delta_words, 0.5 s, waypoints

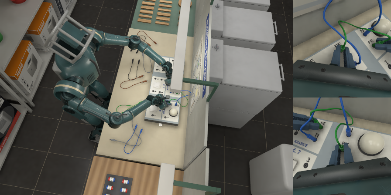R 214 1509 755, 66 70 26, 36 0 -93, 11. L 277 1505 860, 41 72 -56, -81 0 -59, 11. Base. Camera 1572, 3 88 47, 100 -3 0

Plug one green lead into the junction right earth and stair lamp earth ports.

R right 1 down 2 tipleft 1 open 12 L right 2 down 2 tipleft 1 open 12 B500500500
